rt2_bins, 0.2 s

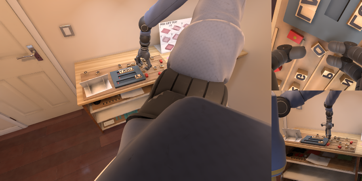R 437 -768 77, 1 -1 -100, 97 -26 1, 38, tips 0 -31 159, 15 29 160, -15 30 160. Base. Head -59 51. Camera 93 -75 708, 32 -53 -78, -86 -52 0

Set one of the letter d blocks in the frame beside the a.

0 127 119 125 128 128 57 191 128 128 128 128 128 128 128 128 128 128 128 128 128 128
